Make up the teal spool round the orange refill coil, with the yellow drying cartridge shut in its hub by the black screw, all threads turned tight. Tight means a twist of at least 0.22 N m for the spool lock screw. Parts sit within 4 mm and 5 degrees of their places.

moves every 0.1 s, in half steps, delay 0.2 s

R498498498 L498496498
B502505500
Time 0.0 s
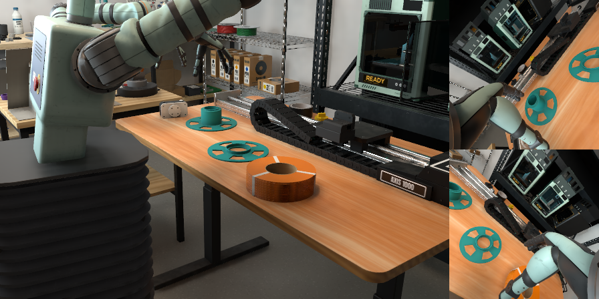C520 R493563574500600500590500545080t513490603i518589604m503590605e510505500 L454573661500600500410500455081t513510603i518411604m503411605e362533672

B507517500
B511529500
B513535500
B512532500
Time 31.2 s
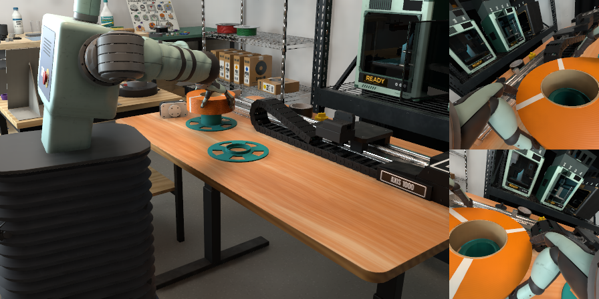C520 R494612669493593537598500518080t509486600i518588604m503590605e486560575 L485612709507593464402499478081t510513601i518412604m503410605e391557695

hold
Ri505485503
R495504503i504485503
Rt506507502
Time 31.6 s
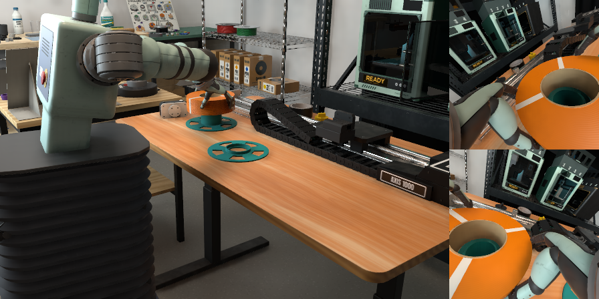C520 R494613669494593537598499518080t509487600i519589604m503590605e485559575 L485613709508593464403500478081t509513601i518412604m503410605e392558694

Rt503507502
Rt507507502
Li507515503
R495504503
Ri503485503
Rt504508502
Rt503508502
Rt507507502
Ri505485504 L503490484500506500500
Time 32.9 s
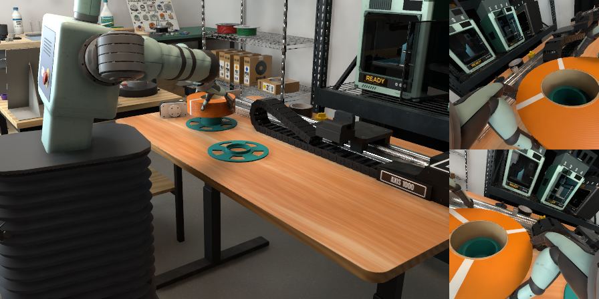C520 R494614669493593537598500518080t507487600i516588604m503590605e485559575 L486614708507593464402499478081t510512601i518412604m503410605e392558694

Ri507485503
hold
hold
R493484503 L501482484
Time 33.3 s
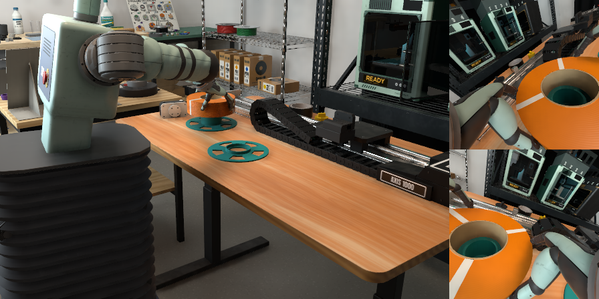C520 R494614669493593537598500518080t508487600i516588604m503590605e485559575 L486614708507593464402499478081t510512601i518412604m503410605e392558694

R493470503i507485503e497472508 L503468484
R494462501e501458508 L503460484
R494460501e499460508 L503460482
R493470503i507485503e492472509 L503470482
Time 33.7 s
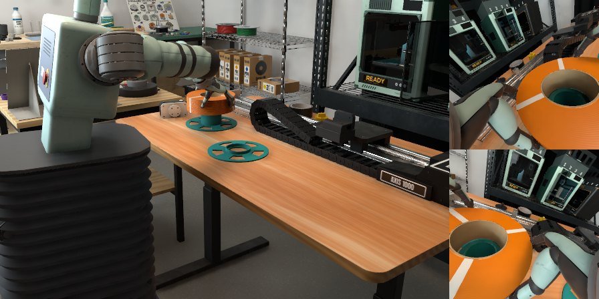C520 R494611669494593537598500518080t508487600i517588604m503590605e486557575 L486611709507593464402499478081t510512601i518412604m503410605e392557695

R493482503 L503482484
Ri508485503
hold
hold
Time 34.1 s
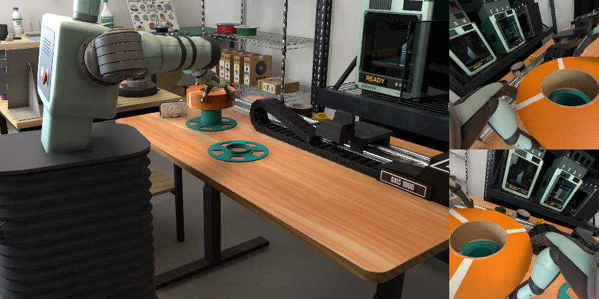C520 R494607669493593537598500518080t508487600i517588604m503590605e487550576 L486607709507593464402499478081t509512601i518412604m503410605e391555695

hold
hold
hold
hold
hold
hold
hold
hold
hold
hold
hold
Li506515503
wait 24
R496506501502496502500 L503502482
R496516501 L503514482
R494516501502496502500 L503514482500504502500
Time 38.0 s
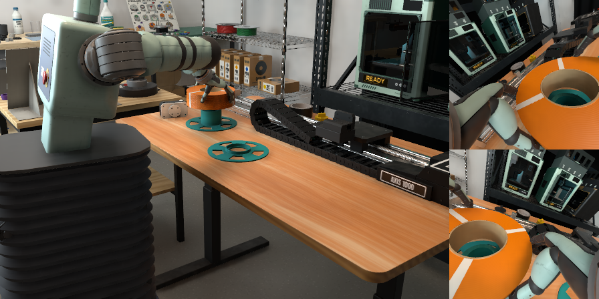C520 R494607669493593537598500518080t508486600i518588604m503590605e487550576 L486607709507593464402499478081t509512601i518412604m503410605e391555695

R493512503 L503510482
R493510503 L503508482
R493506503 L503506482
R493500503 L503500482
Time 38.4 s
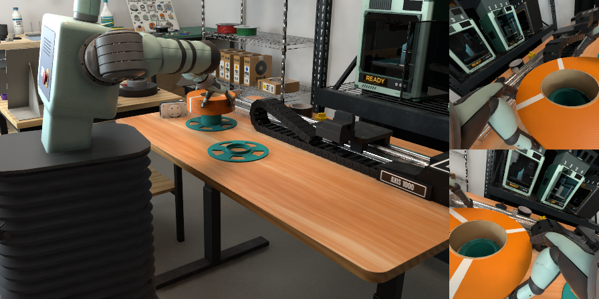C520 R494612669492593537598501518080t508486600i518588604m503590605e486553576 L486612708506593464402498478081t509512601i518412604m503410605e392557695

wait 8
Ri506485503
hold
hold
hold
hold
Li507515503
hold
hold
hold
hold
hold
hold
R493504503 L501504484
R493516503 L501516484
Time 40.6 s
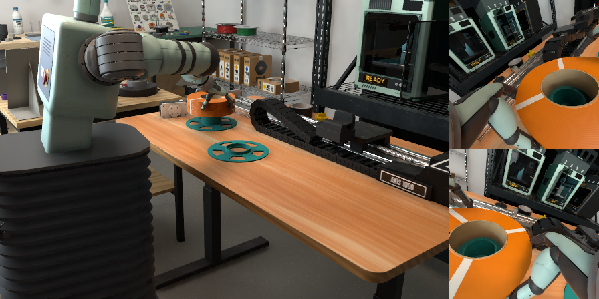C520 R494614669492593537598501518080t508486600i518588604m503590605e486554576 L486614708506593465402498478081t509512601i517412604m503410605e392558694

R493524503 L503522482
R494526501 L503524482
R494522501 L503522482
R493518503 L503520482
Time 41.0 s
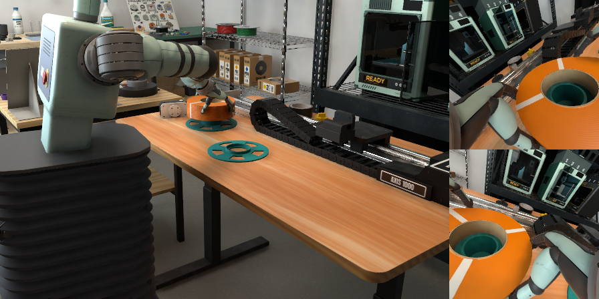C520 R494618669492593537598501519080t508486600i518588604m503590605e484557576 L486618708506593464402498478081t509512601i517412604m503410605e393561694

R491512503 L503514484
R493508503 L503506484i508515503
R493506503 L503504482
R494504501 L503504482
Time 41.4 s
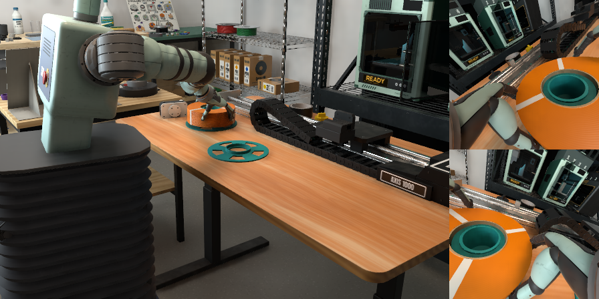C520 R494624669492593537598501518080t508487600i518588604m503590605e483561577 L486624708506593464402498478081t509512601i518412604m503410605e394564693

R492500501 L503500482
hold
R493496503
hold
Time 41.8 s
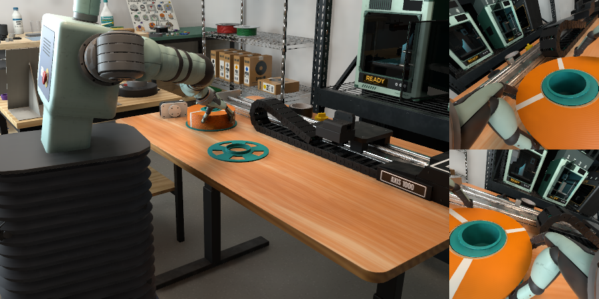C520 R494626669493592537598501518080t509486600i518588604m503590605e482562577 L486626708507593464402498478081t509512601i518412604m503410605e394566693

hold
hold
Li507515503
hold
Ri505485503
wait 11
R494496501 L500496486
R495496483 L496494499
R496492465e536486480 L491490515
R501466462t504506502 L488472522
R501436468t501503501i501492502 L488450522i500509502
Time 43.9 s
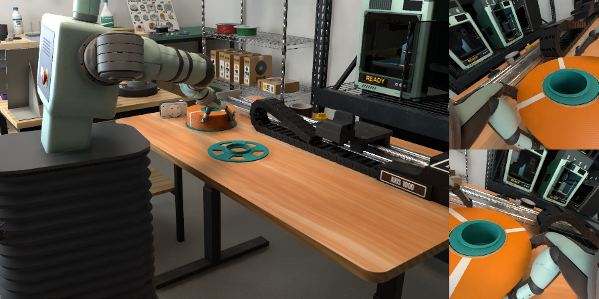C520 R494626667492592537598500519080t511488601i520586605m503590605e484562575 L485626709506593464402498479081t512512601i521414605m503410605e395566692

R505418470t497498501i498507499 L491432515t496502501i497498500
R512414466498498500500t496497501i496513498 L497422506i494487498
R524434443494494499500i496514497e550448456 L498434502i494485497
R535456417490490498500t501498500i496509498e560454435 L498454500t501502500i496489497
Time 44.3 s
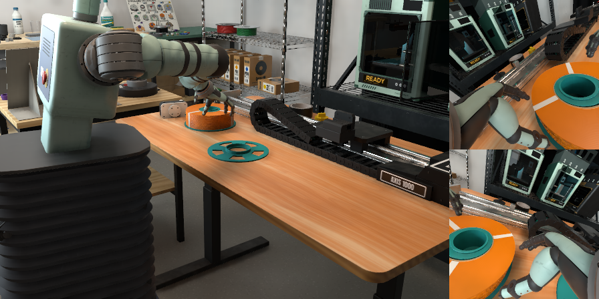C520 R495615661492592538598501520077t515492603i523575608m503590605e494554570 L483617714506593464402498480076t516507603i524427608m503410605e394562694

R541470404490488496500t501499500e561466419 L501476496t501501500i498495498
R544476400490488496500e553470416
R544480400488490498500 L498494498
R541480402488490498500
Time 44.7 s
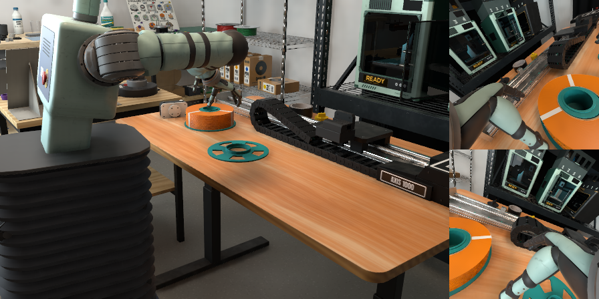C520 R502604645492594533596499526080t513489603i518588605m503590605e506544556 L483607715506593464402498480081t513511603i518414605m503410605e393557695

R541478402489488496500
R542480400489488496500
R542480400489490496500e516472405
R542480400490490496500e508472404
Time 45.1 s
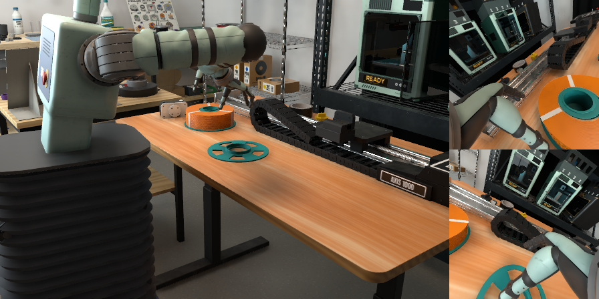C520 R511600623492596525594498535080t513489603i517587605m503590605e515538536 L483607715506593464402498480081t513511603i518415605m503410605e393557695

R542480400490490498500
R542480400488490498500
R542480400489488496500
R542480400490488496500
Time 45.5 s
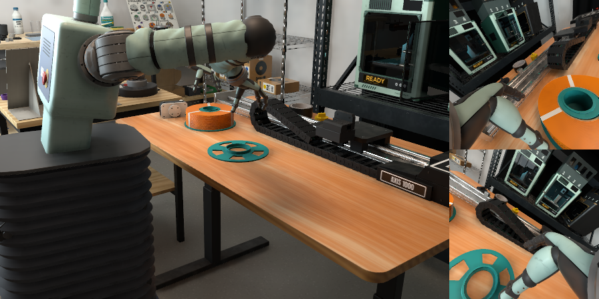C520 R522596599494598517590498543080t513489603i517587605m503590605e517531508 L483607715506593464402498480081t513511603i518415605m503410605e393557695

R541480402490490496500
R541480402490490496500
R541480402490490496500e463480421
R541480404490490496500e458480428
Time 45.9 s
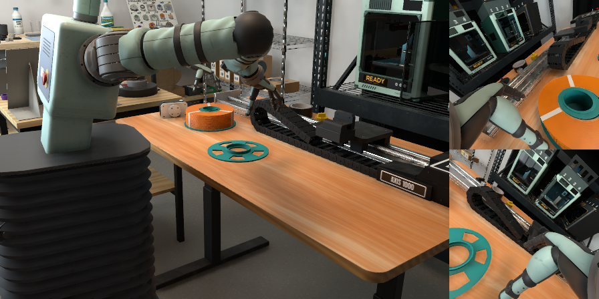C520 R530593580496599511587498550080t513489603i517587605m503590605e513528491 L483607715506593464402498480081t513511603i518415605m503410605e393557695

R538480407490490496500e458482438
R535484415490490498500e462490449
R530484434492492499500
R518490454494496497500
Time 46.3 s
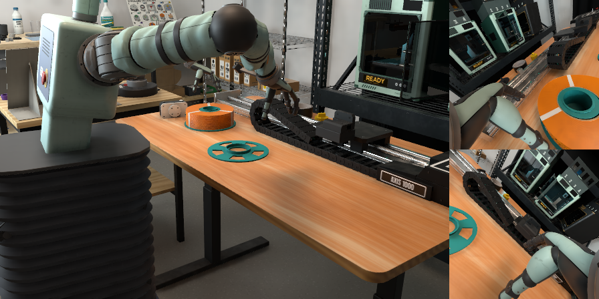C520 R539589559498600504582500557080t513489603i517587605m503590605e503524474 L483607714506593464402498480081t513511603i518415605m503410605e393557694

R508494477
hold
hold
R498496500
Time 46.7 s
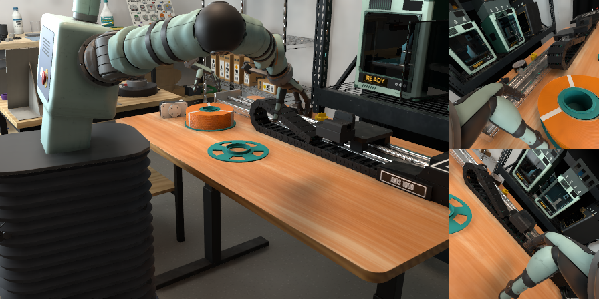C520 R544587548499600500580501560080t513489603i517587605m503590605e498523467 L483607714506593464402498480081t513511603i518415605m503410605e393557694

hold
hold
R499498496 L499496496
hold
hold
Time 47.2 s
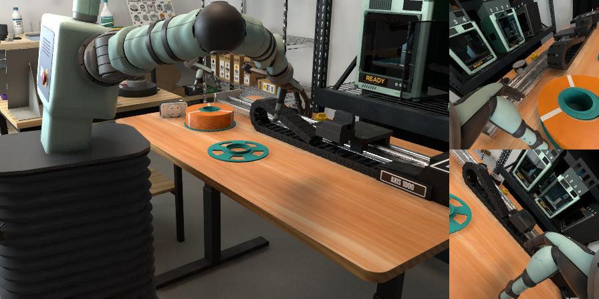C520 R544587548499600500580501560080t513489603i517587605m503590605e498523467 L483607714506593464402498480081t513511603i518415605m503410605e393557694

L498496498
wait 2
L491488484504500501500
L481480466508498501500e469468505
L471472446512496502500
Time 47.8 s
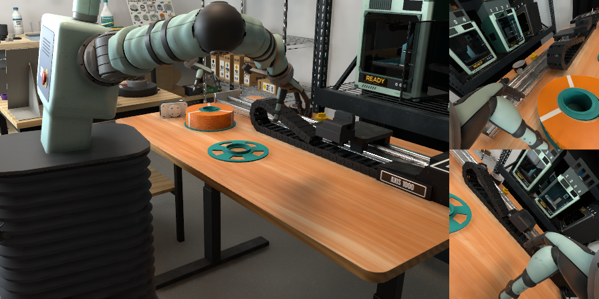C520 R544587548499600500580501560080t513489603i517587605m503590605e498523467 L483607714506593464402498480081t513511603i518415605m503410605e393557695

L461464430516496503500
L457460422520496503500
L457458420520496503500
L457458418519498505500
